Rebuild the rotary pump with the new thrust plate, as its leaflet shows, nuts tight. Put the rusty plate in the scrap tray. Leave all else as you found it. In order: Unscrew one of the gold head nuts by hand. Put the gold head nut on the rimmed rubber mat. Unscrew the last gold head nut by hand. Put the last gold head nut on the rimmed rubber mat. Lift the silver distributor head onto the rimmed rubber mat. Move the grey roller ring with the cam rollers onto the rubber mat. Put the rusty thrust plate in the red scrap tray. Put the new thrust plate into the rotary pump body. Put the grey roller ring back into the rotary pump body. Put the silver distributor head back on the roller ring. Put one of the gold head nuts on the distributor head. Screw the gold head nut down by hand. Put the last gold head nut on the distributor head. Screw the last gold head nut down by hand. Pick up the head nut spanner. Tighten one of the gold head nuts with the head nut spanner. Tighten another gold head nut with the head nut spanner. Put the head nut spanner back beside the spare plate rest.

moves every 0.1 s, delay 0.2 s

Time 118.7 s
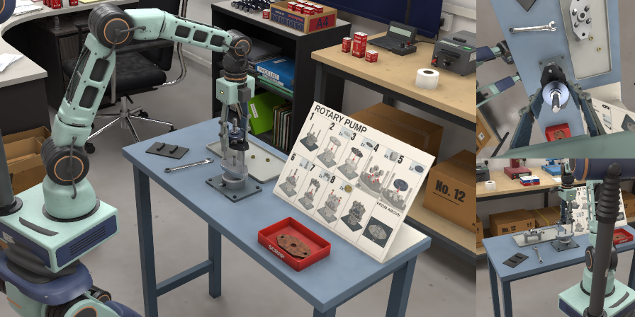C529 R503701641500600501579499562058e428609602

R500524499
R500527499
R499525500e507505508
R499518500
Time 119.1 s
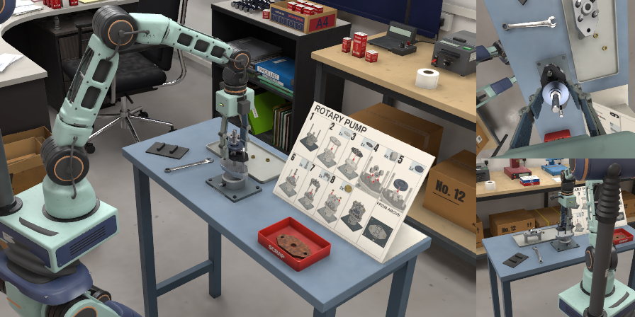C529 R503712641500600501579499561058e430610603

R499510500
R500503499
hold
R499499500
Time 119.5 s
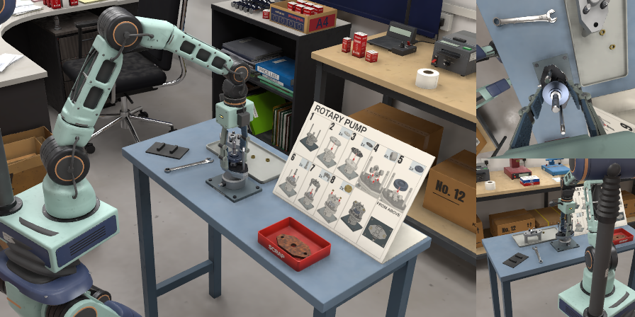C529 R503720641500600501579499561058e432612605

hold
R499501500500500500513
hold
hold
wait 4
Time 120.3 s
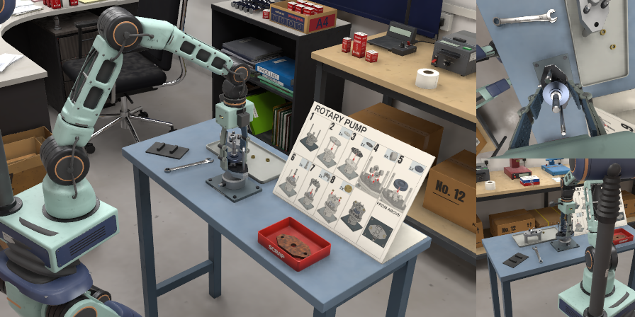C529 R503720641500600501579499561065e433612605

hold
R500494500
R501487500
R501475500
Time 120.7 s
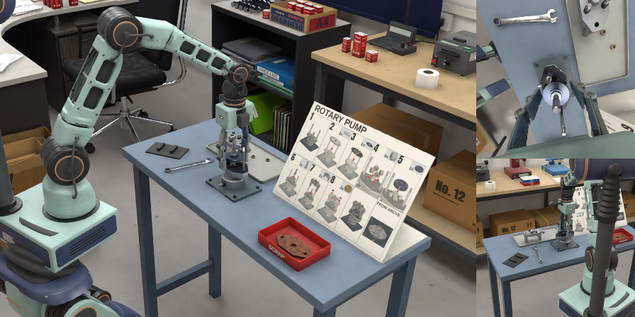C529 R503720641500600501579499562071e432612605

R500465500
R500458500
R501455503
R500458519
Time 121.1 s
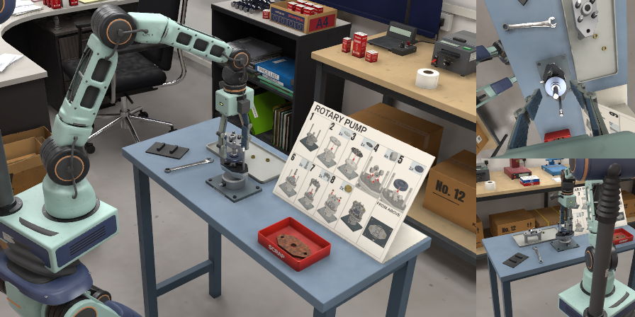C529 R503707641501600501579499562071e429610603

R499468538
R498489554
R498511560
R498529559
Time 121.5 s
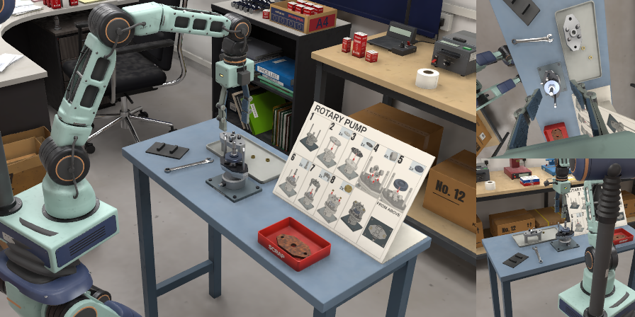C529 R503691652501600501579499561071e428609605

R498538555
R499540550
R499538545
R499529534
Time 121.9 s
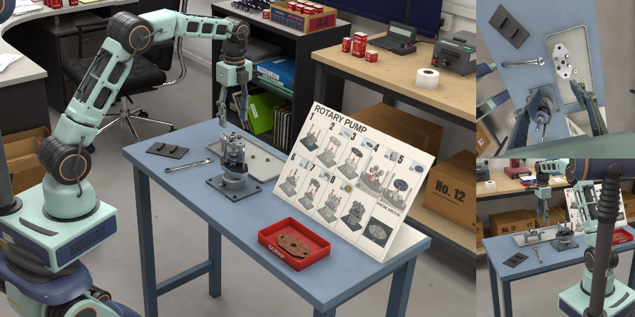C529 R502703677500600500579500562071e436618618

R499517520
R499507508
hold
hold
